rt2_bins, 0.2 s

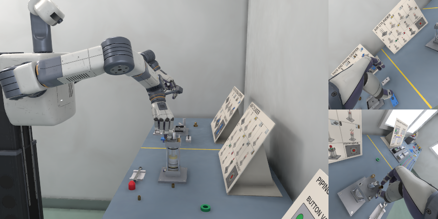R 536 -23 175, 0 1 -100, 40 -92 -1, 7, tips 16 32 124, 16 63 125, 7 45 66, -10 41 59, -21 40 53. L 499 371 273, 0 0 -100, -98 17 0, 72, tips 15 -4 124, 23 -90 126, 6 -90 125, -10 -40 66, -21 -39 59. Base. Camera 629 -1146 517, -9 98 -20, 100 9 -1

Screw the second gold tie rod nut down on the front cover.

0 129 128 128 128 128 201 233 127 127 128 128 129 128 127 127 131 128 128 127 128 128 128 128 128 128 128 128 128 65 128 128 128 128 128 128 128 128 128 128 128 128 128 128 128 128 128 128
